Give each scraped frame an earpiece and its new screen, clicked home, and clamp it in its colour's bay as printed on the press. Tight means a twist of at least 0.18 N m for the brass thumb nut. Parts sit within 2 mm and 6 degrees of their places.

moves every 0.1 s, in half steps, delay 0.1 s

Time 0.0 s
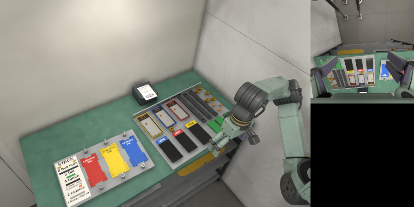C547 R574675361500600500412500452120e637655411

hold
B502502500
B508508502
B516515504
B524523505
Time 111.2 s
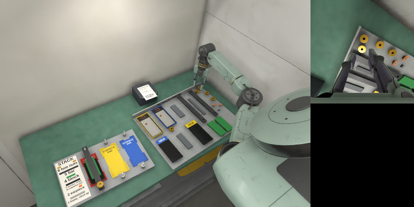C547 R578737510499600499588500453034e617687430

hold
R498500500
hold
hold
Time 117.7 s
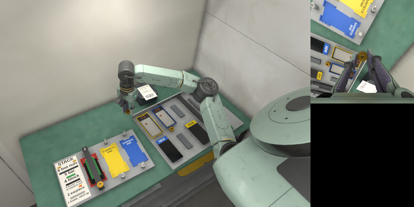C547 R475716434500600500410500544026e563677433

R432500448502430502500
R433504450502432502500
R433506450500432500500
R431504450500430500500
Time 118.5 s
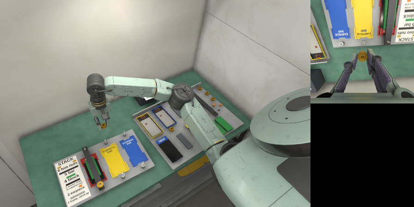C547 R446718413500600499414500449026e534677422

R434504448500430502500
R433506450500432502500
R438520455502436502500
R444534459502442502500
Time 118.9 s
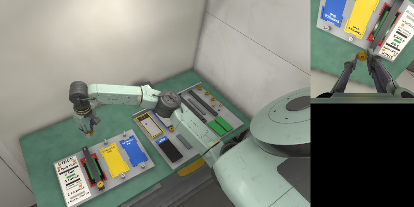C547 R432719402500600499449499414026e520679411

R465546474502464500500
R486546489500484500500
R496528499
hold
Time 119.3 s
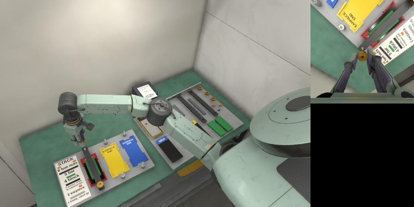C547 R424727396500600500476500403026e513683405

hold
hold
hold
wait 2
R504516499
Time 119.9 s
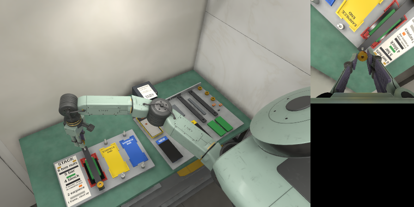C547 R424728396500600500476500403026e513684405

R509532498
R508540500
R504534499
R500524500
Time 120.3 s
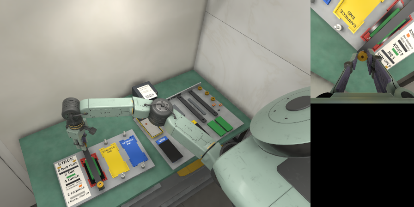C547 R425735396500600500476500403026e514686407

R498516500
R500512500
R500512500
hold
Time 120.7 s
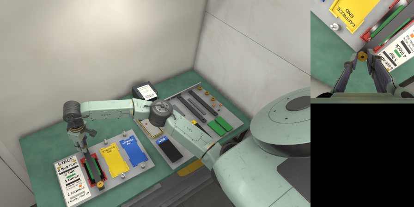C547 R425738396500600500476500403026e514688408

hold
R500502500500546500500
R500502500500592500500
R502502500500614500500
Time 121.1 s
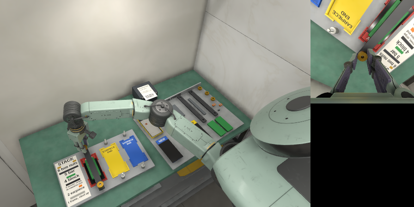C547 R425739396500600500456500410026e514689408

R502502500500614500500
R502502500500614500500
R500502500500618500500
R500502500500616500500
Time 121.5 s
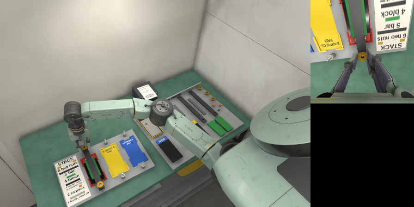C547 R426739396500600500404500472026e515688408

R500502500500618500500
R500502500500616500500
R500502500500614500500
R500502500500616500500
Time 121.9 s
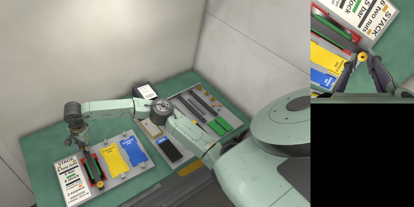C547 R426739396500600500415500552026e515687408

R500502500500616500500
R500502500500616500500
R500502500500616500500e498504500
R500502500500614500500
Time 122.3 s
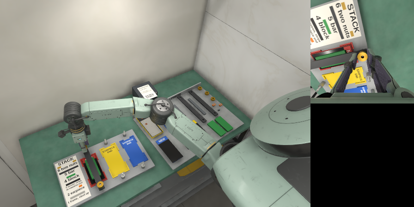C547 R426739396500600500482500598026e515685408

R500502500498614500500
R500502500498616500500
R500502500500616500500
R500502500500614498500
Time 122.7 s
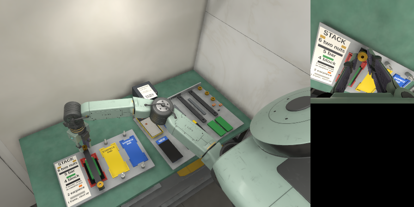C547 R425739396500600500561501579026e515685408

R500502500500614498500
R500502500500614500500
R500502500500616500500
R500502502498618500500
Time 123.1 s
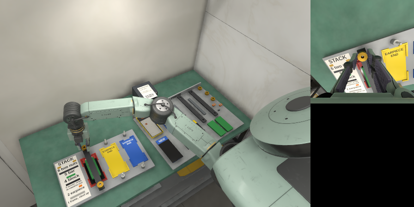C547 R425739396499600500600500509026e515684408

R500502502498614500500
R500502502500614500500
R500502502500608498507
R500502500500570498500
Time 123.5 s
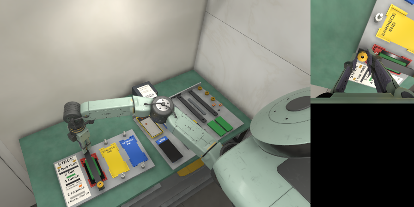C547 R425739396500600500574500433026e515682407

R500500500500522500500
R500500500500460500500
R500500500500412500500
R500502500500388500500
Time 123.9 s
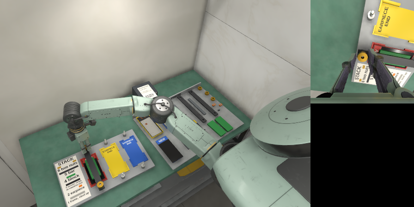C547 R425739396500600500573500432033e515682407

R500500500500384500500
R500498500500386500500
R500500498500384500500
R500502500500384500500
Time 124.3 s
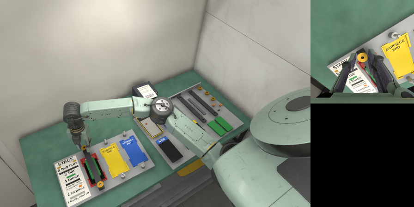C547 R425739396500600500600500508033e515683407

R500500500500386500500
R500500498500386500500
R500500498500386500500
R500500500500386500500
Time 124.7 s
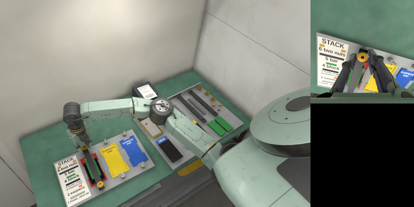C547 R425739396500600500560500580033e515685408

R500500500500386500500
R502500500500386500500
R502500500500384500500
R500502500500384500500
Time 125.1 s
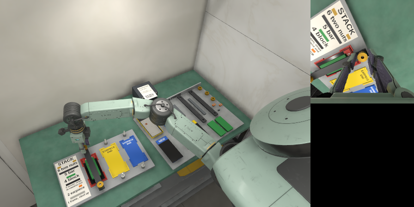C547 R426739396500600500482500598033e515686408

R500502500500384500500
R500500500500384500500
R500500500500386500500
R500500500500386500500
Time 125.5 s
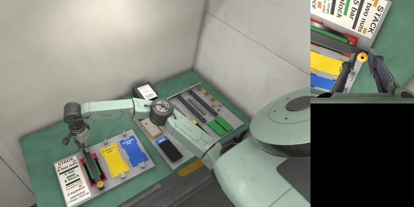C547 R426739396500600500415500553033e515687408

R500502500500384500500
R500500502500384500500
R500500502500386500500
R500500500500384500500
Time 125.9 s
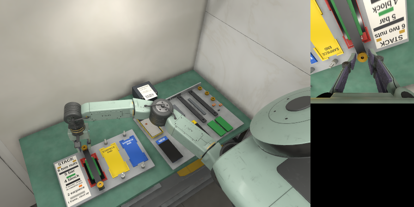C547 R426740396500600500404500472033e515688408

R500500500500386500500
R500500500500386500500
R500500500500392500491
R500502500500430500500
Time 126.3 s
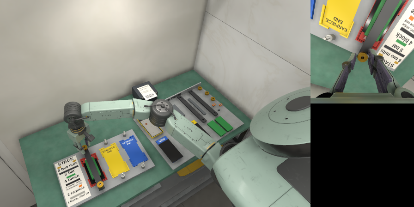C547 R426740396500600500456500410033e515689408

R500502500500472500500
hold
hold
R500500502500548500500
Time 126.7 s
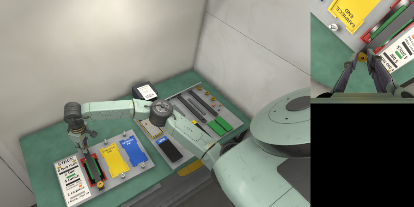C547 R426740396500600500476500403026e515689408

R500500502500594500500
R500500502500614500500
R500500502500614500500
R500500502500614500500
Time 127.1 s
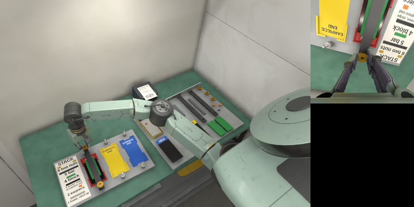C547 R426740396500600499423500436026e515688408

R500500502500616500500e502504502
R500500502500618500500
R500500502500616500500
R500500500500616498500
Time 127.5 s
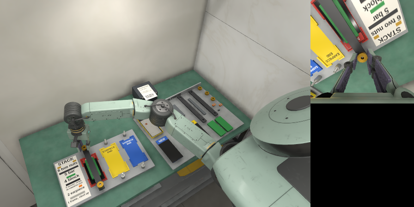C547 R426740396500600499401500513026e515688409

R500500500500618498500
R500500500500616500500
R502500502500616500500
R502500502500616500500
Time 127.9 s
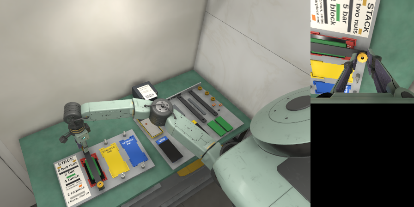C547 R425740396500600499444500583026e515687408

R502500500500614498500
R502502500500616498500
R500500500500614498500
R500500500500614500500
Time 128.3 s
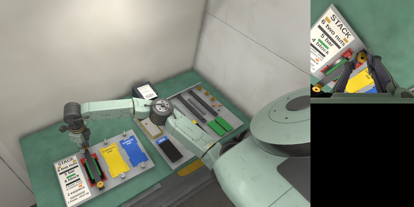C547 R425740396500600500523500597026e515686408

R500500500500614500500
R502500500500616500500
R500500500498614498500
R500500500498616500500
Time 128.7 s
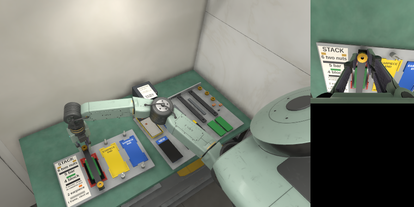C547 R425740396500600500587500549026e515685408

R500500500500616500500
R500500500500614500500
R500500500500616500500
R500500500500614500500
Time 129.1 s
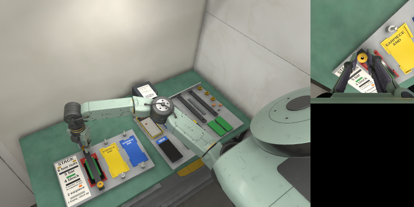C547 R425740396500600500595500468026e515683408

R498500500500608500507
R498500500500570500500
R498500500500520500500
R500502500500460500500
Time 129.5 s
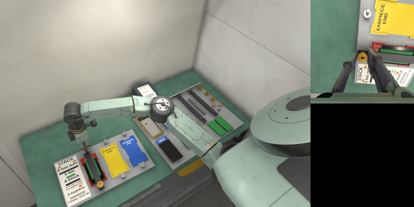C547 R425740396500600500559500419033e515682407

R500502500500412500500
R500500500500388500500
R500500500500386500500
R500500500500386500500
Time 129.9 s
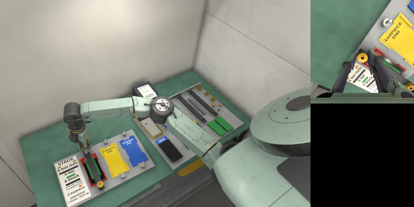C547 R425740396500600500595500468033e515683408

R500500500500384500500
R500500500500386500500
R500500498500386500500
R500500498500386500500
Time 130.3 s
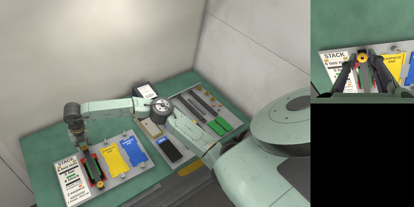C547 R425740396500600500587500549033e515684408

R500500500500386500500
R500500500500384500500
R500500500500384500500
R500500500500382500500
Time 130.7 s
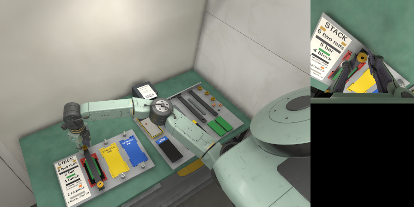C547 R425740396500600500523500597033e515686408

R502500500500386502500
R502500500500384502500
R502500500500384500500
R500500500500386500500
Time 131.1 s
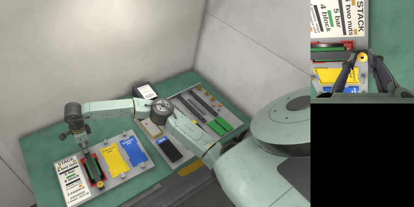C547 R426740396500600500444500583033e515687409

R498500500500382500500
R500500500502386500500
R500500500502386500500
R500500502500386500500
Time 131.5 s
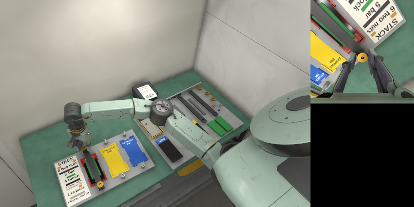C547 R426740396500600500401500514033e515687408

R500500502500384500500
R500500500500384500500
R500500500500384500500
R500500500500382500500
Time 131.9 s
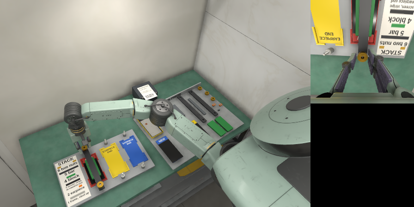C547 R426740396500600500423500436033e515688409

R500500500500394500491
R500500500500430500500
R500500500500470500500
hold
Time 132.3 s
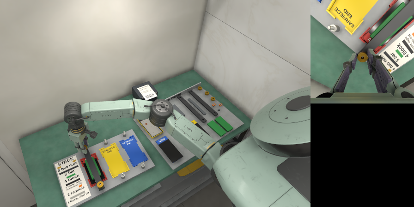C547 R425740396500600499475499403026e515689409

hold
hold
hold
R502500500500546500500e502506502
R502500500500594500500
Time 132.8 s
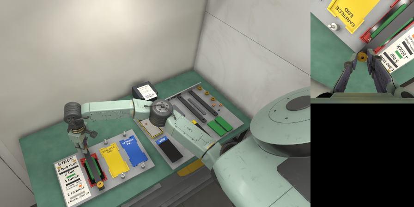C547 R425740396500600500474499404026e515689409

R502500500500616498500
R502500500500616498500
R502500500500618500500
R502500500500618500500
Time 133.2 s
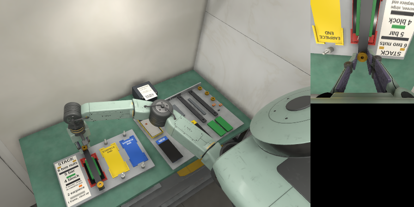C547 R425740396500600500412500452026e515689408

R502500500500616500500
R500500498500616500500
R500500498498618500500
R500500498498614500500
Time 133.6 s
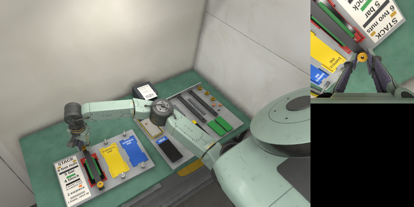C547 R426740396500600500406500534026e515688409

R500500498500616500500
R500502500500616500500
R498502500500616500500
R498502500500614500500
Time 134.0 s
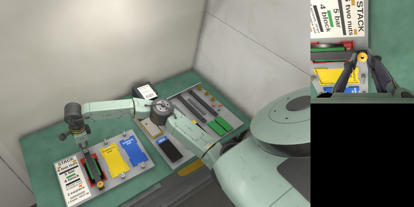C547 R426740396500600500463500593026e515687409

R498502500500612500500
R498502500500614500500
R498500502500616500500
R498500502500616500500
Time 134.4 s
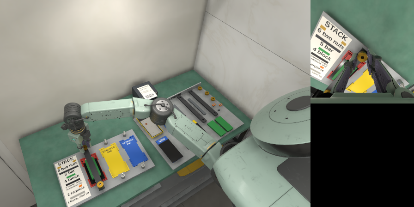C547 R426740396500600500542500591026e515686408

R498500502500616500500
R498500502500616500500
R498500502500616500500
R500500502500618500500e502500500
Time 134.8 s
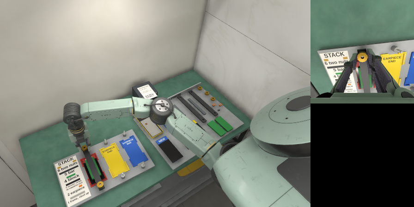C547 R425740396501600500596500529026e515684408

R500500502500616500500
R500500502500614500500
R500502502500616500500
R500502502500606500507
